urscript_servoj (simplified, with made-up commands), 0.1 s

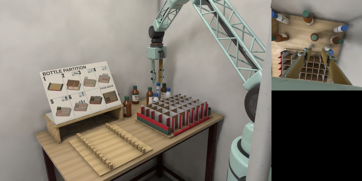R joints 18 44 82 -1 55 -17, 874 -274 205, -2 0 -100, 0 -100 0, 48. Torso joints 147. Camera -198 757 620, 75 -58 -31, -62 -78 -4
servoj([0.3104, 0.7692, 1.4233, -0.0094, 0.9644, -0.3036])
rq_move(185)
set_torso([0.147])

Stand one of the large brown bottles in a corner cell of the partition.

servoj([0.2817, 0.8170, 1.3251, 0.0001, 0.9982, -0.2817])
